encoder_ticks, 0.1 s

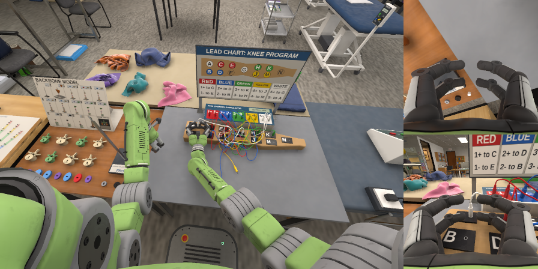R joints -38 7 37 18 40 47 33, 657 91 851, 99 12 0, 12 -99 0, 20, tips 19 -18 130, 18 18 131, -18 18 131, -18 -18 130. L joints 14 -7 51 65 126 141 173, 493 297 844, 0 0 -100, -48 -88 0, 19, tips 19 17 130, 18 -18 130, -18 -18 131, -18 18 130. Torso joints 704. Base. Camera 104 9 1541, 57 6 -82, 11 -99 0
1613,2127,2466,2257,2501,2588,2426,20,19,-18,130,18,18,131,-18,18,131,-18,-18,130,2202,1969,2631,2789,3477,3649,4021,19,19,17,130,18,-18,130,-18,-18,131,-18,18,130,704,0,0,2048

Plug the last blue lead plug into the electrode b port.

1613,2132,2458,2258,2496,2592,2429,19,19,-18,130,18,17,131,-18,17,131,-18,-18,130,2202,1971,2629,2789,3478,3647,4022,19,19,17,130,18,-18,131,-18,-18,131,-18,18,130,705,0,0,2048
